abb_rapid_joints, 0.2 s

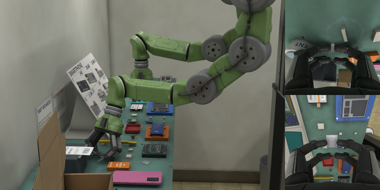R joints 15 -32 83 48 137 124 -58, 439 -292 86, -1 1 -100, -100 0 1, 21, tips 18 -19 131, 18 18 131, -18 12 128, -18 -12 128. L joints -24 1 36 53 4 -104 35, 546 124 9, 25 41 -88, -91 40 -7, 7, tips 18 11 130, 18 -12 130, -18 -11 131, -18 11 130. Torso joints 760. Base. Camera 286 1303 564, 9 -96 -27, -100 -9 -2
T_ROB_R: MoveAbsJ [14.8,-32.2,82.9,48.4,137.2,123.5,-57.6], vmax, fine, tool0;
T_ROB_R: g_MoveTo 21.0;
T_ROB_R: Set_thumb [18.4,-19.5,130.8];
T_ROB_R: Set_index [18.4,17.6,130.6];
T_ROB_R: Set_middle [-18.4,11.8,128.2];
T_ROB_R: Set_ring [-18.4,-11.8,128.2];
T_ROB_L: MoveAbsJ [-23.6,0.9,36.1,53.2,4.5,-104.4,34.5], vmax, fine, tool0;
T_ROB_L: g_MoveTo 6.9;
T_ROB_L: Set_thumb [18.4,11.0,130.0];
T_ROB_L: Set_index [18.4,-11.9,130.5];
T_ROB_L: Set_middle [-18.4,-11.4,130.5];
T_ROB_L: Set_ring [-18.4,11.4,130.4];
Set_torso [760.0];
Set_base [0.0,0.0,0.0];

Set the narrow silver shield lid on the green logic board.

T_ROB_R: MoveAbsJ [14.8,-31.9,82.8,48.3,137.2,123.5,-57.6], vmax, fine, tool0;
T_ROB_R: g_MoveTo 6.2;
T_ROB_R: Set_thumb [18.4,-16.1,129.3];
T_ROB_R: Set_index [18.4,12.5,128.5];
T_ROB_R: Set_middle [-18.4,11.6,128.1];
T_ROB_R: Set_ring [-18.4,-11.6,128.1];
T_ROB_L: MoveAbsJ [-23.5,1.3,35.6,52.7,4.2,-103.5,34.4], vmax, fine, tool0;
T_ROB_L: g_MoveTo 0.9;
T_ROB_L: Set_thumb [18.4,8.0,130.3];
T_ROB_L: Set_index [18.4,-8.7,130.3];
T_ROB_L: Set_middle [-18.4,-6.5,130.5];
T_ROB_L: Set_ring [-18.4,6.8,130.3];
Set_base [-0.1,-0.2,0.0];
